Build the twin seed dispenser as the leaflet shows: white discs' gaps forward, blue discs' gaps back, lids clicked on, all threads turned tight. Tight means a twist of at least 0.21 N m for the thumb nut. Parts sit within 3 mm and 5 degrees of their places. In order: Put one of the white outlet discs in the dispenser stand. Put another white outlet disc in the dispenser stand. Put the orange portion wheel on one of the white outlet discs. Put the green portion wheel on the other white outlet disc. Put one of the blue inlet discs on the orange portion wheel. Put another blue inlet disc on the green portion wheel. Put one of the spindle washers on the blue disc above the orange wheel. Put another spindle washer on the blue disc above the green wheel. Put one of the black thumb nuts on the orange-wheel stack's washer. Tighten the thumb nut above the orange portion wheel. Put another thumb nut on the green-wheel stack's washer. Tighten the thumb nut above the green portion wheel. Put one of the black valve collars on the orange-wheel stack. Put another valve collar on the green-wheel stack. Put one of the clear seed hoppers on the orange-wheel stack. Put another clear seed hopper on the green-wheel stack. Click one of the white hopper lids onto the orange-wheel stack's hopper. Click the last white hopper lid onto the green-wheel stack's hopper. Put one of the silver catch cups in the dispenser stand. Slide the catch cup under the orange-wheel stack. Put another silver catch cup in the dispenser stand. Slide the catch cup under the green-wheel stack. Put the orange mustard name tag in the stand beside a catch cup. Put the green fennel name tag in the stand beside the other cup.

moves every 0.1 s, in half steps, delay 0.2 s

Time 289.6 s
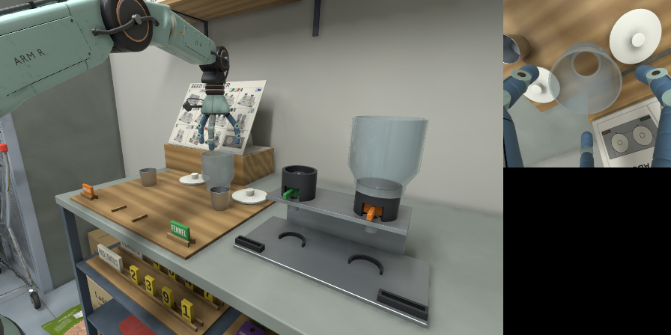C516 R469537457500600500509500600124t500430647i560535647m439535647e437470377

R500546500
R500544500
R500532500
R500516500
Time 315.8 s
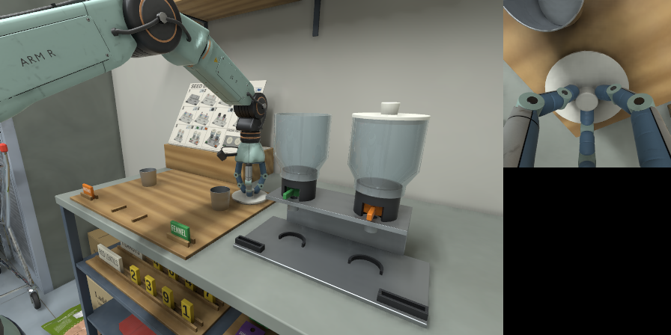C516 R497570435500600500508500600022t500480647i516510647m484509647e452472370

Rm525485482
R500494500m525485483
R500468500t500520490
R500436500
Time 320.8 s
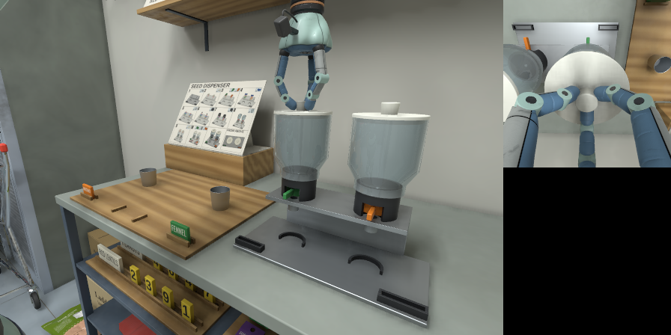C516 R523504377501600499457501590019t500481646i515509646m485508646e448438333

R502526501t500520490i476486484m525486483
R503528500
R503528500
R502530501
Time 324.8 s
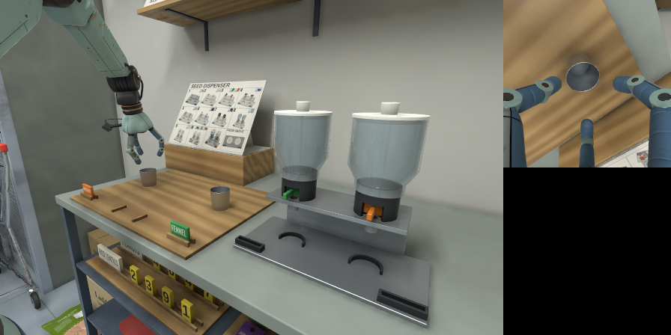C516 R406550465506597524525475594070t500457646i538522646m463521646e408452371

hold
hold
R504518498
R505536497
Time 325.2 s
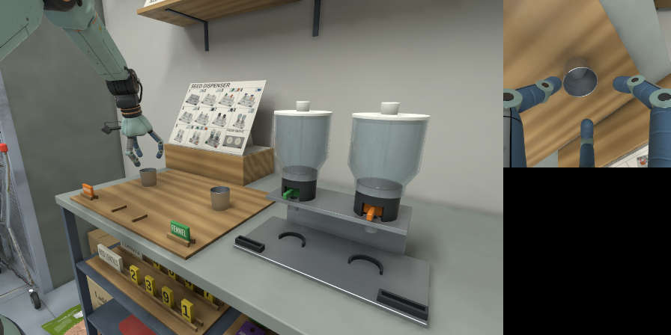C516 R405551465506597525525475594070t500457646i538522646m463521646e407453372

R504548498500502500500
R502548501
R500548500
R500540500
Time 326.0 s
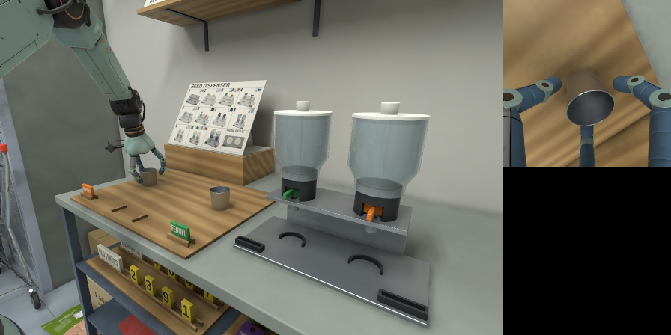C516 R406566465506597525526475593070t500457646i538522646m463521646e407459377

Rt500505500i496498500m504498500
hold
Rt500505500i496498500m504498500
Rt500505500i496498500m504498500
Rt500505500i496498500m504498500
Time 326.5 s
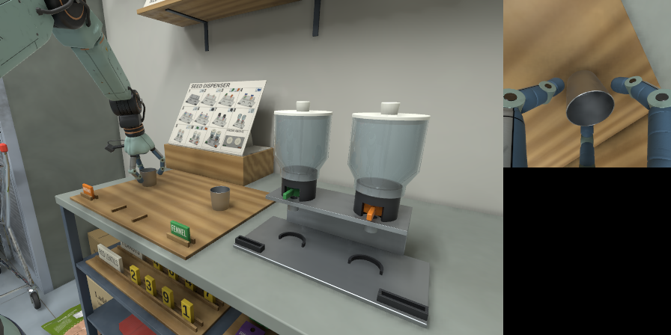C516 R406566465506597525526475593063t500461647i535520646m466520646e407459377

Rt500505500i496498500m504498500
Rt500505500i496498500m504498500
Rt500505500i496497500m504498500
Rt500501500i500499500m500499500
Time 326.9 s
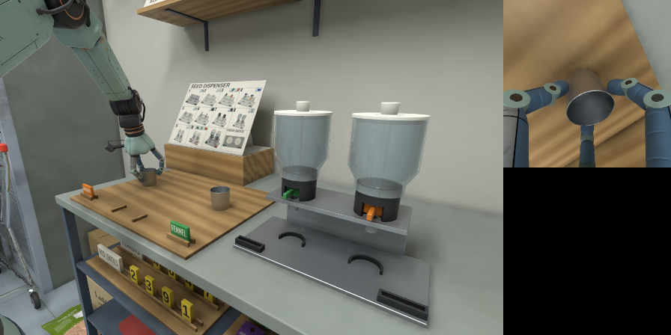C516 R406566465506597525526475593053t500467647i530518646m470518646e407459377

Rt500503499i496497499m504497499
Rt500506497i491495497m509495497
Rt500509497i488493496m512493496
hold
Rm510494497
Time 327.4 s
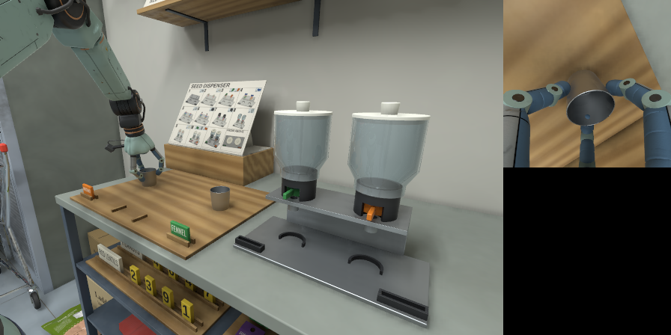C516 R406566465506597525526475593049t500469646i529517646m471517646e407459377

R501496498
R501480498
R506464492
R523466470
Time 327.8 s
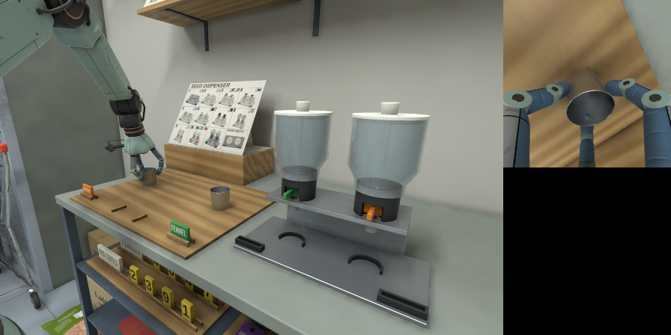C516 R406565465506597525526475593049t500469646i529517646m472516646e407459377

R546476444500504500500
R564486421500506500500
R573492410500506500500
R578496403500506500500
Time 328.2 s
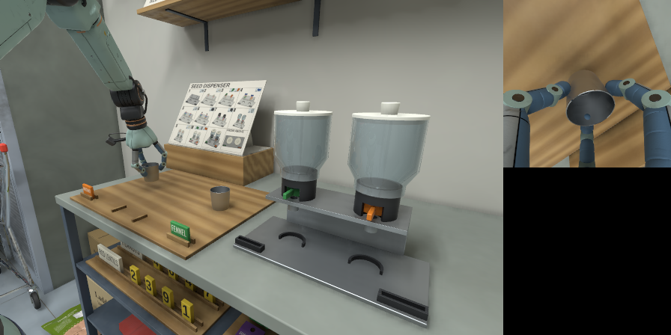C516 R413559456506597525527474593049t500469646i529517646m472516646e410451371

R577496405498506499500
R578496403497508500500
R578494403497508500500
R577494405498506499500
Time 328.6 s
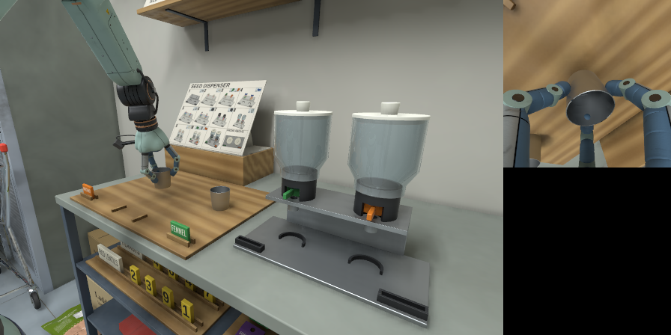C516 R430558436508597525531474591049t500469646i529517646m472516646e417441358

R578496403498506499500
R578496403498506499500
R577494405498506499500
R578494403500508500500
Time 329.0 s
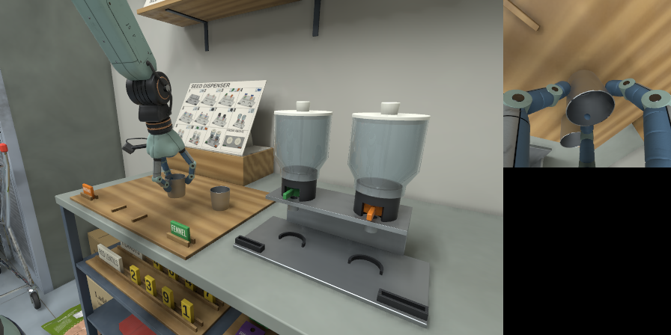C516 R447557415509597524536474590049t500469646i529517646m472516646e422434345

R578496403500508500500
R579496402497506500500
R578496406497506500500
R583496407498506499500
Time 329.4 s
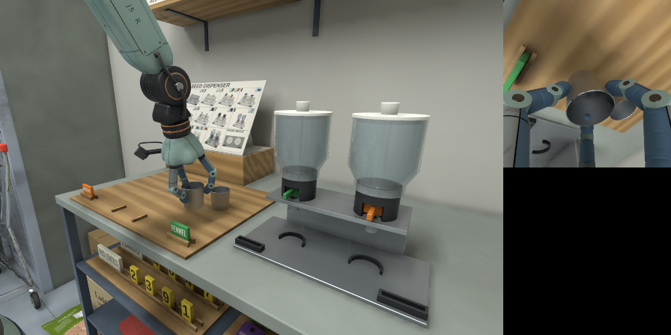C516 R464556394510596524540474588049t500469646i529517646m472516646e426429334

R585496411498506499500
R589496412498508499500m511495497
R590496413498508499500
R594496416498508499500
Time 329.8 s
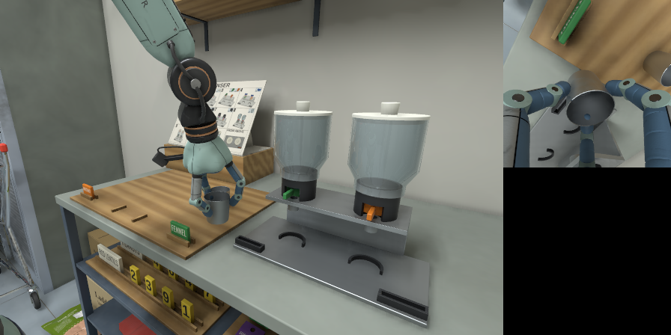C516 R482555374511597523544474586049t500469646i529517646m472516646e430428327

R596498420498506499500
R600498424498506499500
R599496428498508499500
R601496426498508499500
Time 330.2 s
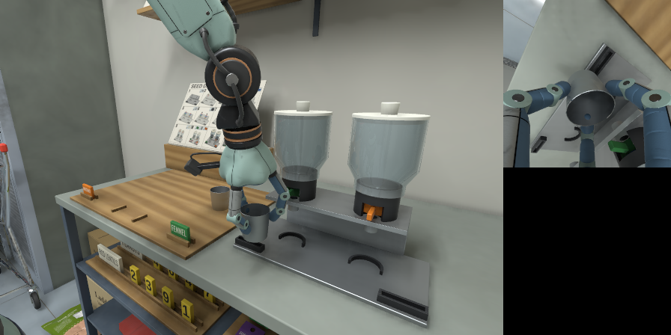C516 R502554356512597523549474583049t500469646i529517646m472516646e438430323

R601496426498506499500
R599500432500506497500
R597506441500508497500
R576520471
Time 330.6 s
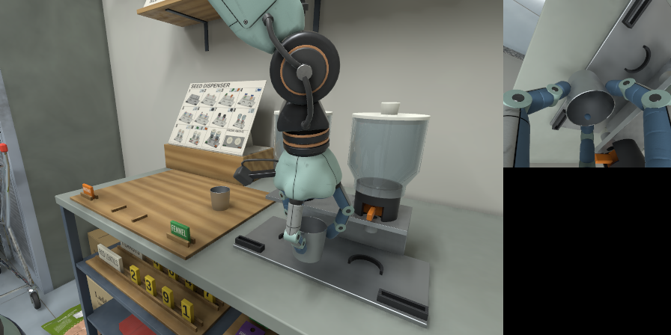C516 R524553340514597522553474581049t500469646i529517646m472516646e450435319

R556532503
R536536523
R525534527
R512524520
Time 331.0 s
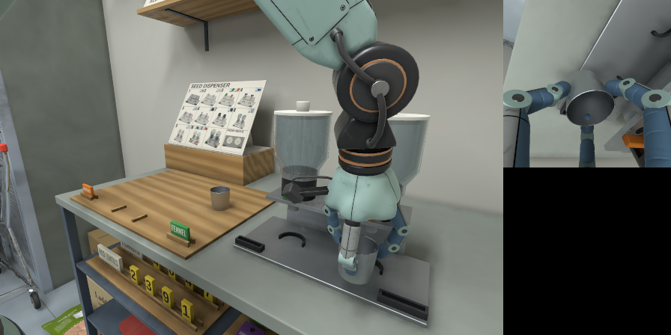C516 R539558336515597521555474580049t500469646i529517646m472516646e462443317

R505510509
hold
R500500500
hold
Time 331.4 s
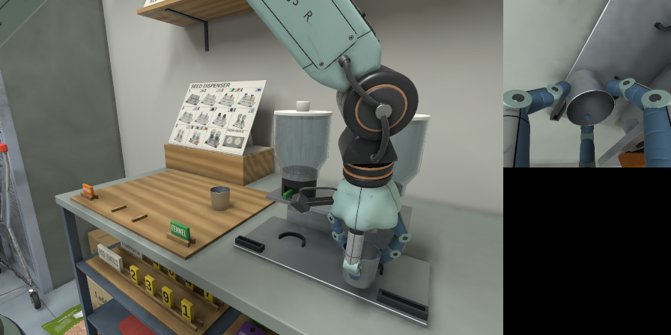C516 R542563339515597521555474580049t500469646i529517646m472516646e466447319

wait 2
R500508500500502503500
R498516499499502504500
R498518499
R500514500499500502500
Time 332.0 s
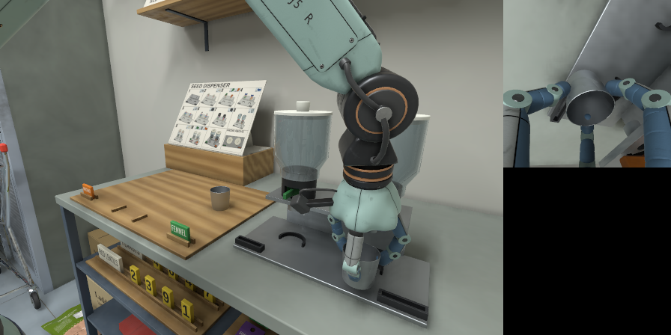C516 R542564339514597521556474579049t500469646i529517646m472516646e467447319

R500508500i489495497m510495497
hold
hold
Rt500506499i492496498m508496498
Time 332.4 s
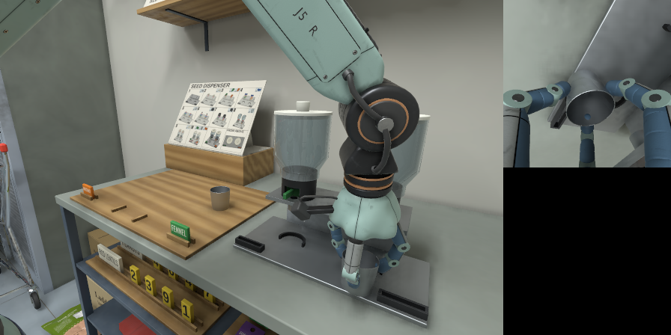C516 R542566339513597520556476579049t500469646i529517646m472517646e469449319

Rt500502499i497499499m503499499
Rt500499500i501500500m499501500
Rt500497500i503501500m497502500
Rt500495500i504502500m496502500
Rt500493500i505503500m495503500
Ri502502500m497501500
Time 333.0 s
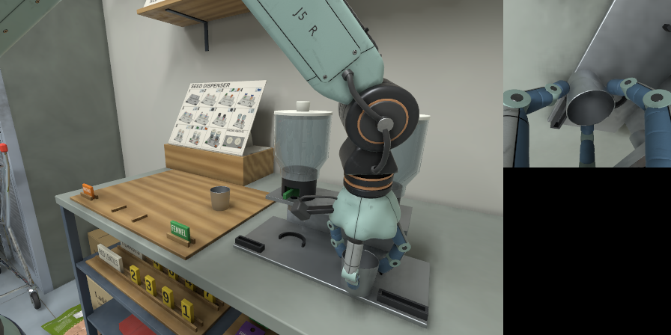C516 R542566339513597520556476579054t500467646i531518646m470518646e469449319

hold
hold
hold
R498496499
R497478495
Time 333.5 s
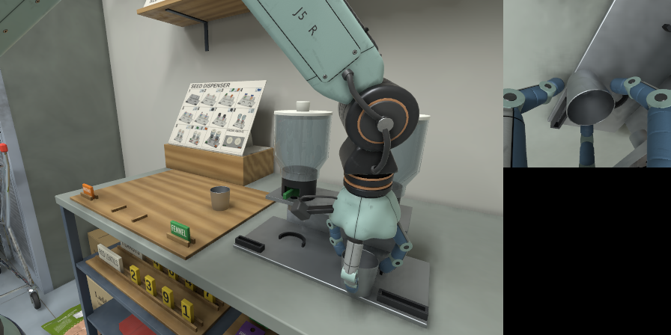C516 R542566339513597520556476579063t500461646i534520646m466519646e469449319

R493460489
R490466484506500495500
R486482482515500491500
R483498479517500488500
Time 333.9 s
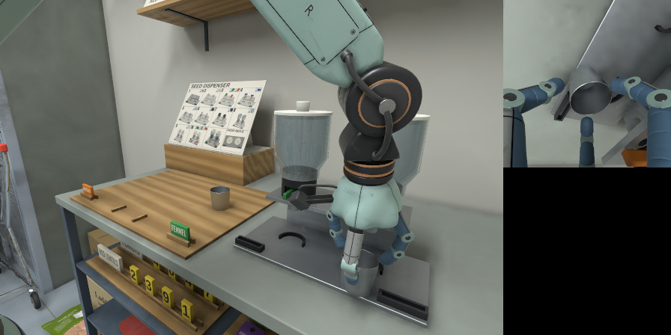C516 R541561337514597521556475579063t500461646i534520646m466519646e466446318

R483504476518500486500
R481506475521500486500
R483506476521500486500
R486508479518500486500
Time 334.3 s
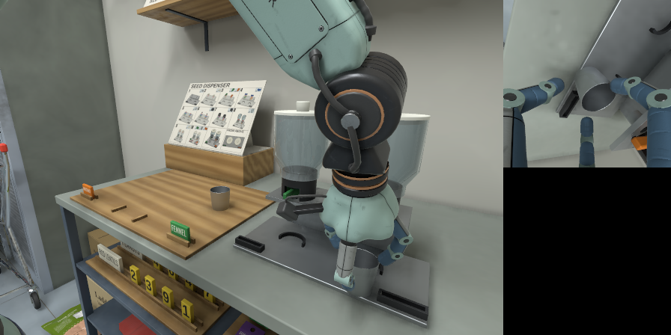C516 R537560333523591533553460575063t500461646i534520646m466519646e462442314

R488506483514500488500
R493504489508500493500
hold
hold
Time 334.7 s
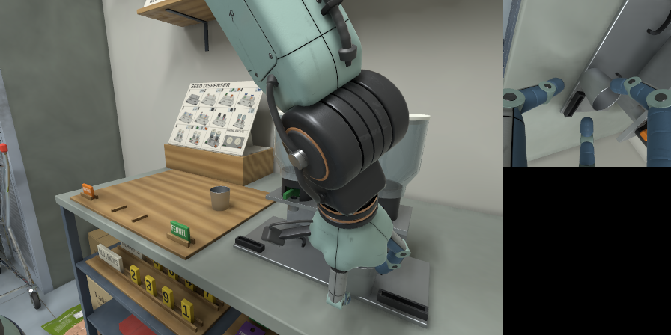C516 R535561329531584544549446569063t500460646i534520646m466519646e462441309

hold
R500510500501500498500t500511500i490494500m510495500
R502520501t500512500
R503524500502500497500t500512500i490494500m510494500
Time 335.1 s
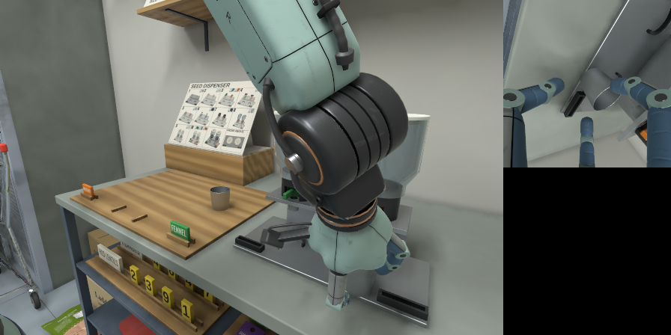C516 R535562329531584544548446569062t500461646i534520646m466519646e462441309

R503524500t500512500i490494500m510494500
R502526501503500500500t500512500i490494500m510494500
R503522505503500500500t500512500i490494500m510494500
R512516517501500498500t500502499i497498499m503498499
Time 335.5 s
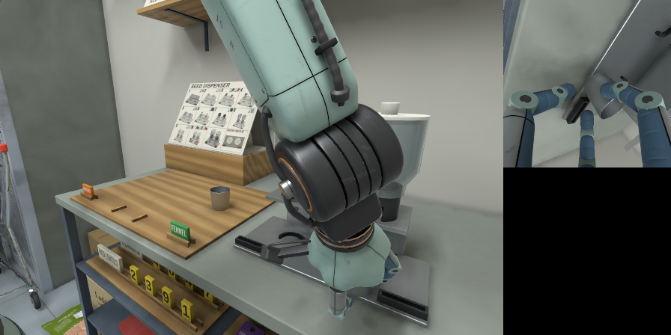C516 R535567329532583546548444568032t500477647i521513647m479512647e465444308

R519510528501500498500t500505498i493496497m507496497
R524506534t500501500i499499500m501499500
R526502535t500505499i495497498m505498498
R526500535t500506498i493496497m507496497
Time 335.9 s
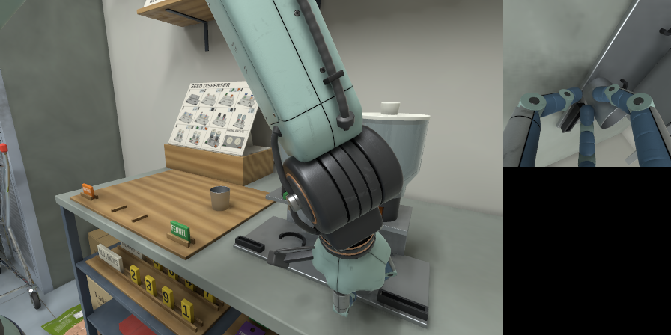C516 R538570333533582547547443567014t500485645i513507645m487507645e469447310

R524498531t500507496i491495495m509495495
R517500524t500505498m507496497
R511500519t500503499i496498498
R510500516t500497502i503502502m497502502
